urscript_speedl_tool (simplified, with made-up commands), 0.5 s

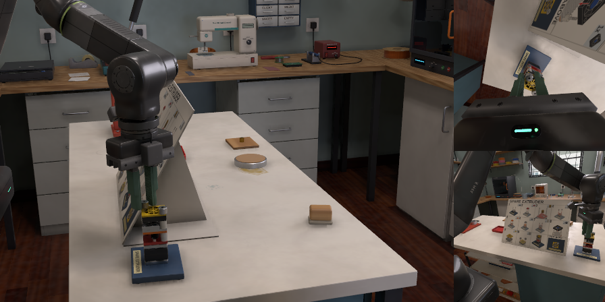R -155 394 994, 0 100 0, 74 0 67, 21. Base. Camera 519, 0 29 96, 100 2 0

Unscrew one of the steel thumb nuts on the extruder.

speedl(in_tool([0.000, 0.001, 0.000, 0.01, 0.00, 2.22]), a=5)
rq_move(206)
set_base([0.000, 0.000, 0.000])
